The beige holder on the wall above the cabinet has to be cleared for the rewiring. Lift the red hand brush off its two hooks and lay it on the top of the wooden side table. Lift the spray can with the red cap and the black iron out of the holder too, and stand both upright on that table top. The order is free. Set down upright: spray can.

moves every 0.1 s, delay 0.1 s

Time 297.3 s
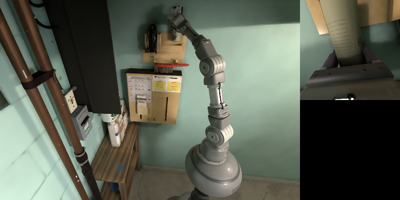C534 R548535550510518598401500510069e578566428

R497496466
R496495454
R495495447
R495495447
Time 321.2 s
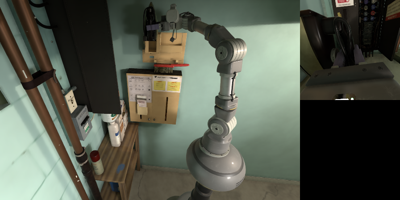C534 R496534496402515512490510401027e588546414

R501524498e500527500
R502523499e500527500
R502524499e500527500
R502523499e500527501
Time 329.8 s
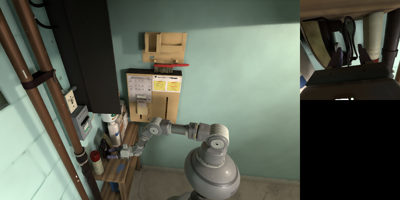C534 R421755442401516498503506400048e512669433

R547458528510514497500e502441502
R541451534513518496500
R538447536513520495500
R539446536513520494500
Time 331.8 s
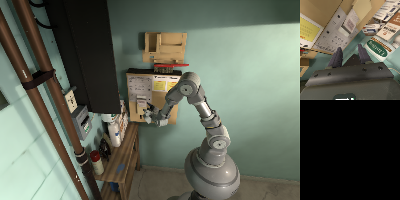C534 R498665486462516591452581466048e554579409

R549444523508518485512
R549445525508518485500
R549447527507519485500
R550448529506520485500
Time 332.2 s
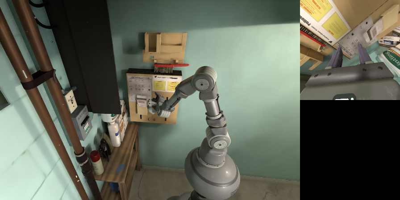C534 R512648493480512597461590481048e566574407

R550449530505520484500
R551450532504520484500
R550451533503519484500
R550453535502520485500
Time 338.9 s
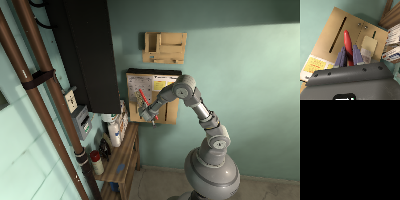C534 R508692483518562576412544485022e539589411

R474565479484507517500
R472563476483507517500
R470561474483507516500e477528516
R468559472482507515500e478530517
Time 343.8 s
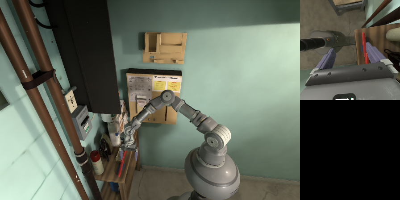C534 R464738417496595470400498507094e532633458

R500499500
hold
hold
hold
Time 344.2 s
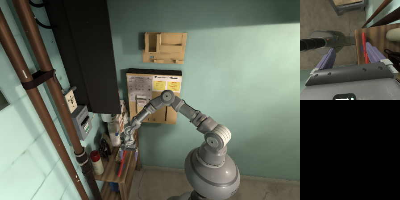C534 R464738417497595469400499507094e532633458

hold
hold
hold
hold
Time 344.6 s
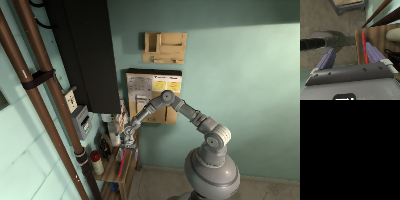C534 R464738417497595469400499507094e532633458

done
